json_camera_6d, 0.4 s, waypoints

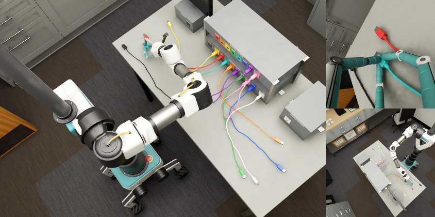R -94 -350 1693, -45 -31 84, 51 68 53, 6, tips 0 -5 196, 11 3 198, -11 4 198. Base. Camera 1428, -15 -36 -92
{"arm": {"position": [-0.094, -0.350, 1.693], "rotation": [0.729, -0.668, 0.149, 0.514, 0.678, 0.525], "gripper": 0.006, "thumb": [0.000, -0.005, 0.196], "index": [0.011, 0.003, 0.198], "middle": [-0.011, 0.004, 0.198]}, "base": [0.000, 0.000, 0.000]}

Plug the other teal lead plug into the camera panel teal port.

{"arm": {"position": [-0.094, -0.354, 1.679], "rotation": [0.732, -0.666, 0.144, 0.511, 0.676, 0.531], "gripper": 0.016, "thumb": [0.000, 0.007, 0.191], "index": [-0.017, -0.008, 0.186], "middle": [0.016, -0.008, 0.186]}, "base": [0.000, 0.000, 0.000]}
